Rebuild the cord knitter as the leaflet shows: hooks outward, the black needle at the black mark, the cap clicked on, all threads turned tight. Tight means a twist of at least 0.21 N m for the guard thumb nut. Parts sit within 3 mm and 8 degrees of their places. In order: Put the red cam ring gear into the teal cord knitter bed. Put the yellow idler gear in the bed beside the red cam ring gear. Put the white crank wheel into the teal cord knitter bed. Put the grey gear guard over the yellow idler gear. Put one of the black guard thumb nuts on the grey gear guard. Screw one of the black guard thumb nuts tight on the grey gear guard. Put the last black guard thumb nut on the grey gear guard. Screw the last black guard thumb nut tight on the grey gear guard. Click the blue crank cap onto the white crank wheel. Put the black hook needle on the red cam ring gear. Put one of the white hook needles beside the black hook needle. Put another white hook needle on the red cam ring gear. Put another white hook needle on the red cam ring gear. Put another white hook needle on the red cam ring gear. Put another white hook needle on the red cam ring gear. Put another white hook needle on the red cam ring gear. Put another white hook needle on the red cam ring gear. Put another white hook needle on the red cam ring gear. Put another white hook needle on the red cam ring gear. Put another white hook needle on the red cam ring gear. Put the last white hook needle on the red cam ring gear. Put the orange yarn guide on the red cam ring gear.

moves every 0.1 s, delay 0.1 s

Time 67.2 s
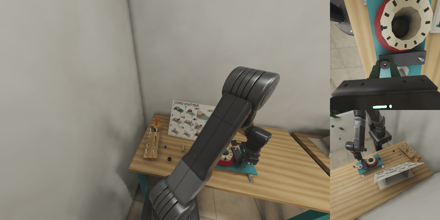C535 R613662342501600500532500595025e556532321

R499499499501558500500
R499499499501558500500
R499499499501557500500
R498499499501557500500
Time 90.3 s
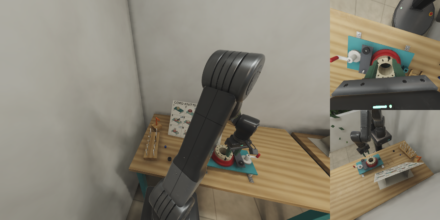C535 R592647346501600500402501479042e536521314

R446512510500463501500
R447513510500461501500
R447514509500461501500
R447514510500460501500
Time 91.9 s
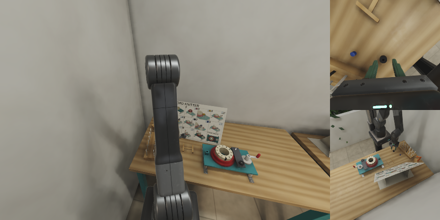C535 R510674361501600499552499415042e496528339

R499504500
hold
hold
hold
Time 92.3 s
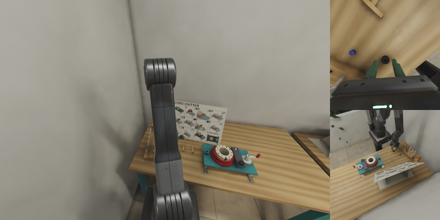C535 R508678362500600500556500417042e495530343

hold
R501500499
hold
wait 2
R500507499
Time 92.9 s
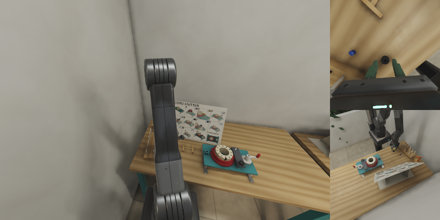C535 R508678362500600500555500417042e495530343

R500514499
R500515499
R500511499
R500507499
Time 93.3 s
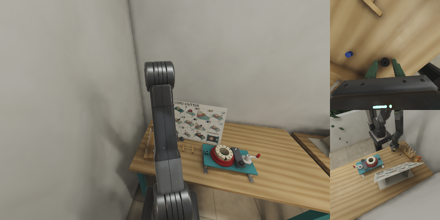C535 R508683362500600500555500417042e494534348

R500504499
hold
hold
R500500499500500499460
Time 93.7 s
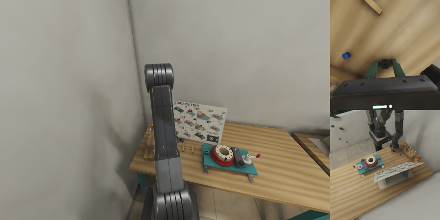C535 R508685362500600500555500417042e494536350

hold
hold
hold
hold
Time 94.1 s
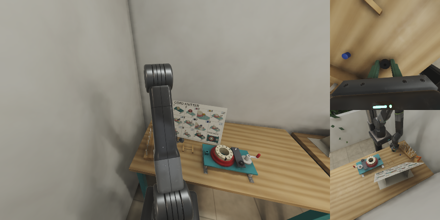C535 R508685362501600500555500417028e493536351

hold
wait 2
R501486500500498500500
R503472500500495500500
R509459499500491501500
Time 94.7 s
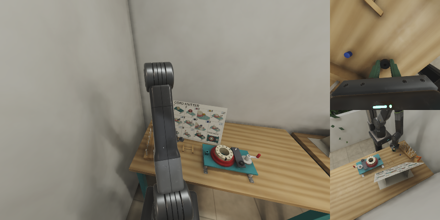C535 R508681362501600500557500418027e494534348

R517453499500487500500
R527453501500482500500
R536458501500477500500
R544467502499471500500
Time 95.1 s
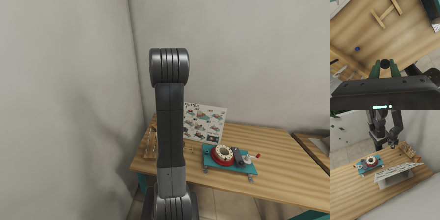C535 R517663362500600501574501433027e502521328

R550474502499466499500
R553481503500462499500
R554486502500459499500
R553491502500458499500
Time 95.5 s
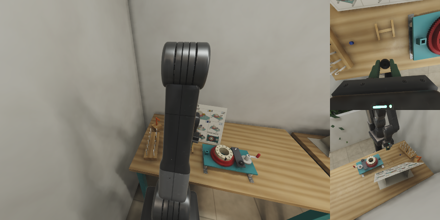C535 R538652363499600500597501478027e511517317

R552493502500457499500
R551493502500457499500
R550493502500457499500
R550494503500457499500
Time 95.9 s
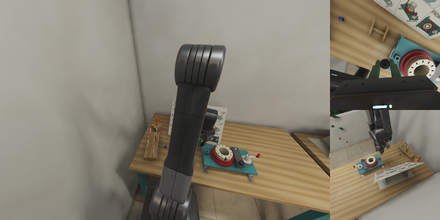C535 R559648364499600500592501539027e520519318

R550494502500458499500
R550493502500458499500
R551493502500457499500
R553494502500458500500
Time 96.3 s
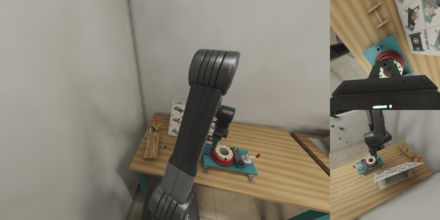C535 R580646365499600500552500586027e530522321

R555496502500459500500
R556500502500462499500
R554507502500466499500
R546518502501472500500
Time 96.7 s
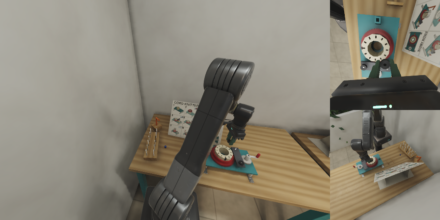C535 R604645367499600499496501600027e543528326

R537527501501479500500
R522527500500487499500
R509522500500493499500
R501512500
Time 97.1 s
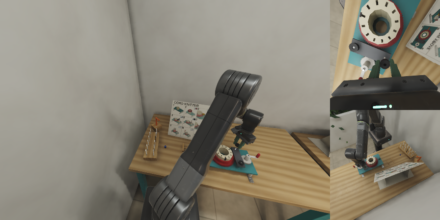C535 R617654367499600499471500596027e555537331

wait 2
R498499499
hold
R498500499
R497501498
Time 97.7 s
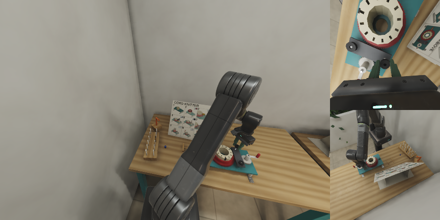C535 R618658367499600500469500595027e557539333

R497504498
R498505499
R499506499
R499506499
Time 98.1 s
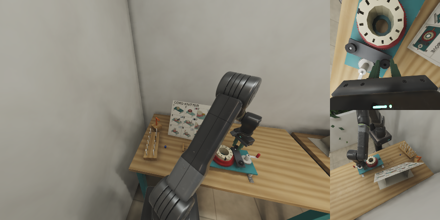C535 R617660367499600500469500595027e557539333

R499504499
R498501499500499500500
hold
R498500499500500500500
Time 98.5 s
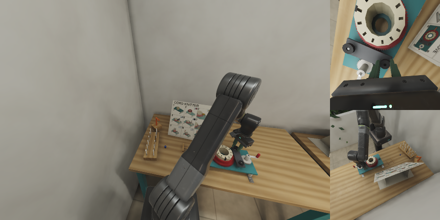C535 R617661367499600500468500595027e558540334

R498500499500504500500
R498500499500524500500
R498500499500545500500
R498500499500555500500
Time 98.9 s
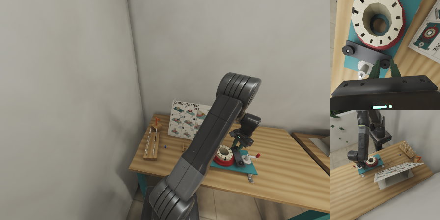C535 R617661367500600500481500598027e558540334

R498500499499557500500
R498500499499558500500
R498500499499558500500
R498500499499558500500
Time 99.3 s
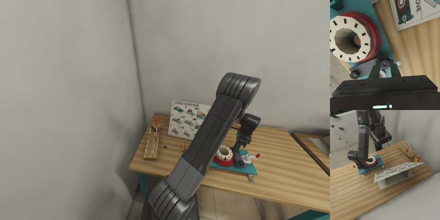C535 R617661367500600500559500581027e558540334

R498499499500558500500
R498499499500558500500
R498499498500559501500
R498499498500559501500
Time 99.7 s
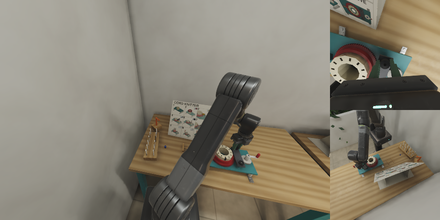C535 R617661367500600500600500510027e558540333

R498499498499558500500
R498499499499558500500
R498499499500558501500
R498499499500558500500
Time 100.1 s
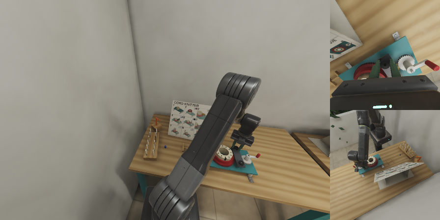C535 R618661367500600500573500431027e558540334

R498499499500558500500
R498499499500558500500
R498499499500558500500
R498499499500558500500
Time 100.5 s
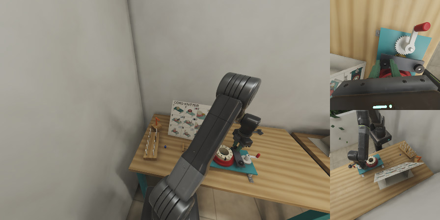C535 R618662367500600500497500400027e558540334

R497499499500558500500
R498499499500558500500
R498499499500558500500
R498499499500558500500
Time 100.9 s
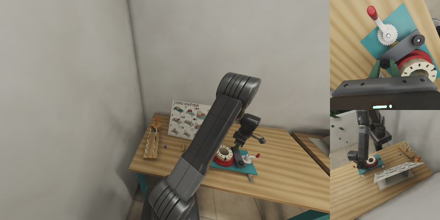C535 R618662367500600500423500436027e558540334

R498499499500558500500
R498499499500558500500
R498499499500555500500
R498499499500535500500
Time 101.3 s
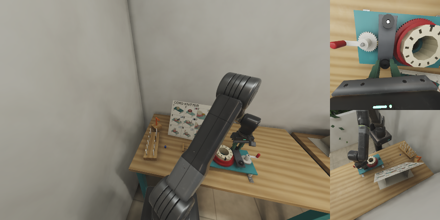C535 R618662367500600500401500515027e558540333

R498499499500513500500
hold
hold
R498499499500501501510
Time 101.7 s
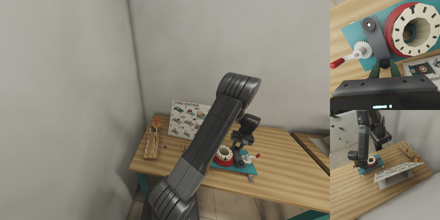C535 R617662367500600500410500544027e558540333

R498499499500501501508
R498499499500500500500
hold
R499499500500487500500
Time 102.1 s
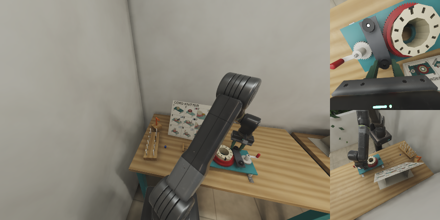C535 R617662367499600500410500544037e558540334

R500499500500465500500
R499499499500449500500
R499499499500444500500
R499499499501443500500
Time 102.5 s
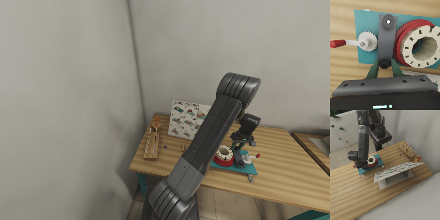C535 R617662367500600499400500492035e558540334

R499499499501442500500
R499499499500442500500
R499500500500443500500
R499500500500443500500
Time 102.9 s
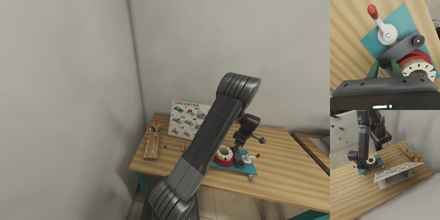C535 R617662367500600500440500420035e558540334

R499499499500443500500
R499499499500443500500
R499500499500442500500
R499500499500442501500
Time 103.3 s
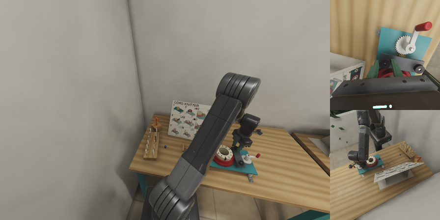C535 R617662367500600500520500402035e558540334

R499499499500443501500
R500499499501443500500
R499500499501443500500
R499500499500443500500
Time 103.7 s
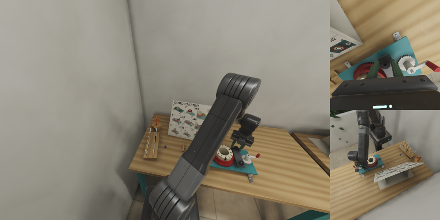C535 R618662367499600500587501450035e558540334

R499499499500442500500
R499499499500442500500
R499499499501443500500
R498500500501443500500
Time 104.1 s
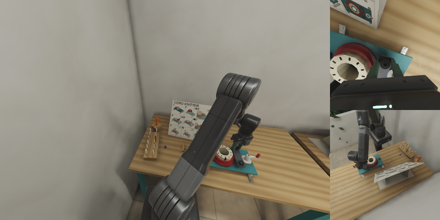C535 R618662367499600499595501532035e558540334

R499500499501443500500
R499499499500442500500
R499499499500442500500
R499499500501443500500
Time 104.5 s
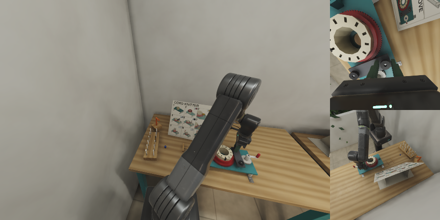C535 R617662367499600499539501592035e558541334

R499500499501443500500
R499500499500455500465
R499499499500478500500
hold
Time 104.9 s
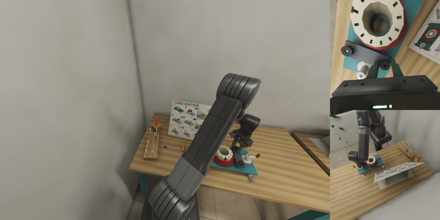C535 R617663367499600499469501595035e558541334

hold
R499499499500500499500
hold
hold
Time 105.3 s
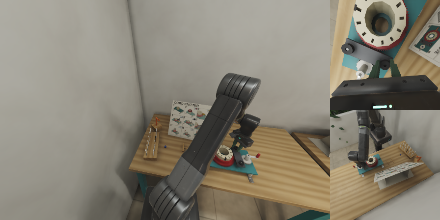C535 R617662367500600499468500595027e558541334

hold
R499499499500500500500
R499499499500504500500
R499499499500523500500
R499499499500544500500
R499499499500555500500
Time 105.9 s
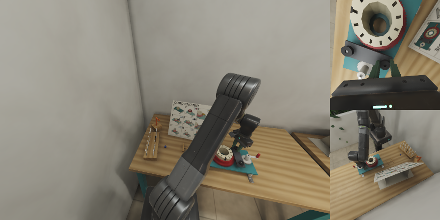C535 R617662367500600500481500598027e558540334

R499499499500558500500
R499499499500558500500
R499499499499557500500
R499499498499557500500
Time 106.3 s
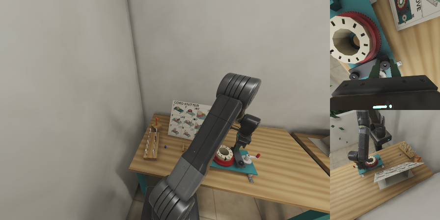C535 R617663367499600500551500586027e558540334

R499499498499558500500
R498499498499558500500
R498499498499557500500
R498499498500557500500
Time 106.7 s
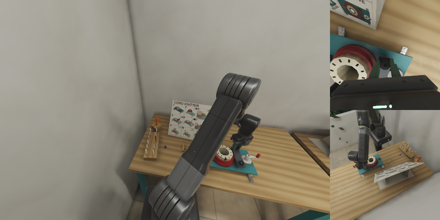C535 R618663367500600500600500508027e558540334

R498499498500557500500
R498499498499558500500
R498499498499558501500
R497499498499557501500
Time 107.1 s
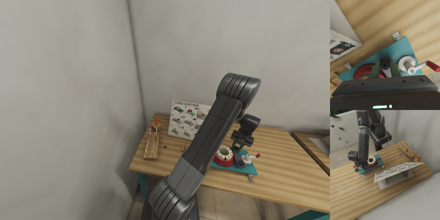C535 R618663367500600500572500431027e558540334

R497499498499557500500
R497499498500558500500
R497499499500558500500
R497499499499557500500
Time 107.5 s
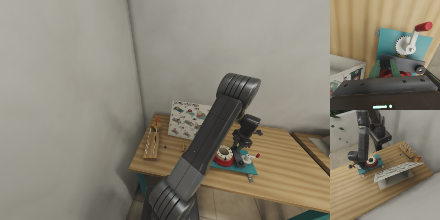C535 R618663367500600500496500400027e558540334

R497499499499557500500
R497499499500557500500
R497499499500558501500
R497498499500558501500
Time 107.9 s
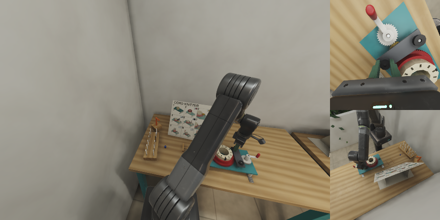C535 R618663367500600500423500436027e558540334

R498498499500557500500
R498498500500557500500
R498498500500554500500
R498498500500534500500
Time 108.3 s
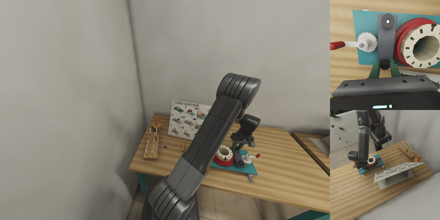C535 R618663367500600500401500515027e558540334

R498498500500513500500
hold
hold
R498498500500499500510
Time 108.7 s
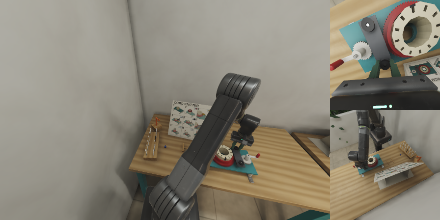C535 R617663367500600500411500545027e558540334

R498498500500499500508
hold
hold
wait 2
R500500499500496500500
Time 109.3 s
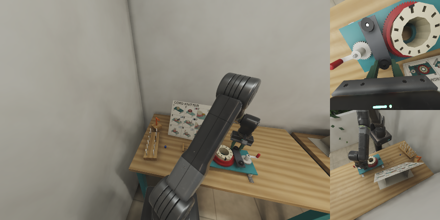C535 R617662367500600500411500545035e558540334

R499499499500476500500
R499499499500455500500
R499499499500445500500
R499499499500443500500
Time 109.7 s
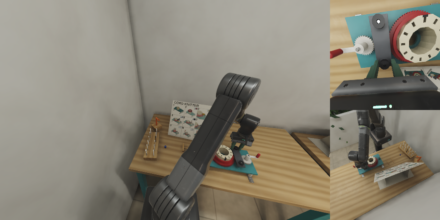C535 R617662367500600500401500512035e558540334

R499499499501443501500
R499499499501443501500
R499499499500442500500
R499499499500442500500
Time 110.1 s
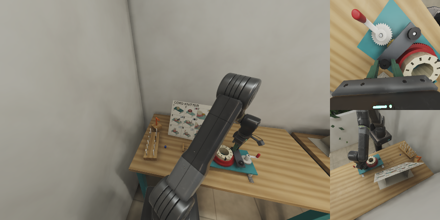C535 R617663367499600500424499435035e558541334

R499499500500443500500
R499499499501443500500
R499499499501443500500
R499499499500443500500
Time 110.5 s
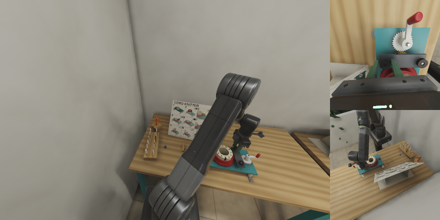C535 R617663367499600500499500400035e558540334

R499499500500442500500
R499499500500442500500
R499499499500443500500
R499499499500443500500
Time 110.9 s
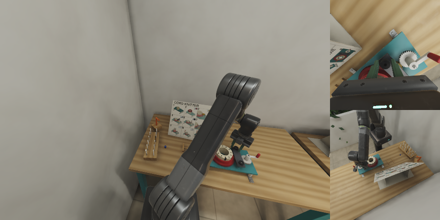C535 R617662367500600500574500433035e558541334

R499499499501443500500
R499499499501442500500
R499499499500442500500
R499499499500443500500
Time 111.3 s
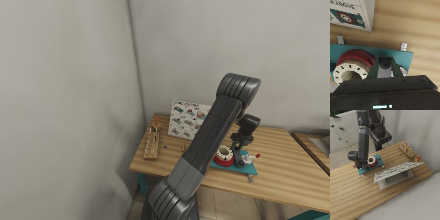C535 R617662367499600500599501511035e558540334

R499499499500443500500
R499499499501443500500
R499499500501443500500
R499499499500443500500
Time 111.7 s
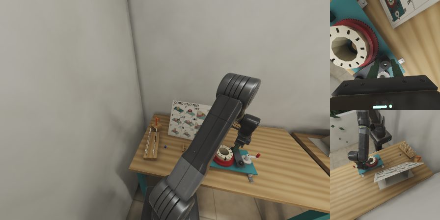C535 R617662367499600500558501582035e558540334

R499499499500442500500
R499499499501446500465
R499499499501466500500
hold
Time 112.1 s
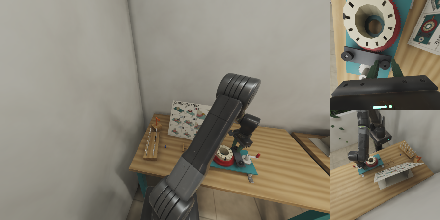C535 R617662367499600500479500598035e558541334

R499499499500498500500
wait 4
R498499499
hold
hold
R498499498500524500500
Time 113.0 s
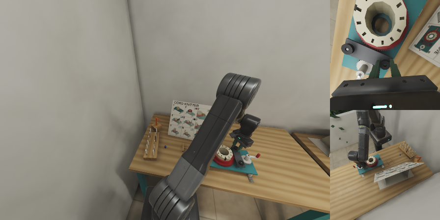C535 R617662367499600500468500595027e558540334

R498499498500547500500
R498499498499557500500
R498499498499558500500
R498499498499558500500
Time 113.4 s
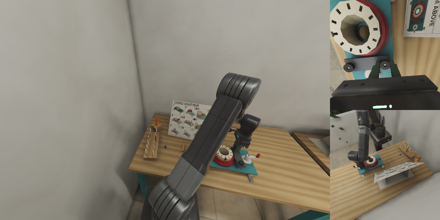C535 R617663367499600500531500595027e558540334

R498499498499558500500
R498499497499558500500
R497498497499558500500
R497498497499558501500
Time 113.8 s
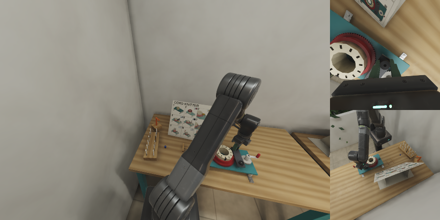C535 R617663367500600500592500540027e558540333

R497498497499558501500
R497498497499559501500
R497498497499559501500
R496498497499558501500
